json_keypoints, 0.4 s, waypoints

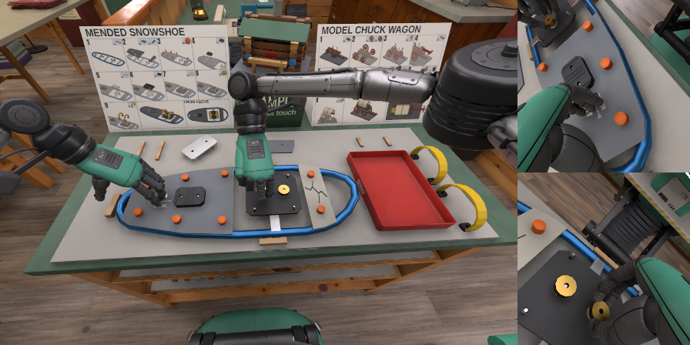R 410 -33 881, 0 1 -100, -100 -10 0, 17, tips 15 30 124, 24 62 125, 6 63 125, -10 42 56, -22 41 51. L 397 265 883, 0 23 -97, 0 97 23, 96, tips 15 12 123, 21 -106 124, 4 -106 125, -13 -107 122, -28 -104 102. Base. Head -3 43. Camera 140 -6 1276, 63 -4 -78, -6 -100 1
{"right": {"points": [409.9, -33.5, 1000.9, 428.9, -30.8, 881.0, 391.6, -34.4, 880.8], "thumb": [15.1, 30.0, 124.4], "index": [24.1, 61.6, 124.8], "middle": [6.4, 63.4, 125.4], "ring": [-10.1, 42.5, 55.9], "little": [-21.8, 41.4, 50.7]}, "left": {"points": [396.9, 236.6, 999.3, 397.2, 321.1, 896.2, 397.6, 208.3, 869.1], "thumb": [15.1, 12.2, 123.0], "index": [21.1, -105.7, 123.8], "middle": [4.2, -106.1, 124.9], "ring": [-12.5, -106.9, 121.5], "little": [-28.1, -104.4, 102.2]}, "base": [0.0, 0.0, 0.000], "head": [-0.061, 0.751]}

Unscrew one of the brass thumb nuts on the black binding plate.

{"right": {"points": [411.4, -29.5, 1000.3, 417.9, -19.9, 880.3, 403.7, -39.0, 880.3], "thumb": [14.5, 52.2, 117.2], "index": [22.0, 51.9, 121.8], "middle": [5.4, 53.1, 121.8], "ring": [-10.2, 42.7, 55.6], "little": [-21.4, 41.4, 50.7]}, "left": {"points": [396.8, 235.3, 989.9, 396.4, 323.6, 890.1, 396.7, 211.9, 858.7], "thumb": [15.1, 12.0, 123.1], "index": [21.1, -106.7, 123.6], "middle": [3.7, -108.0, 125.9]}, "head": [-0.070, 0.749]}
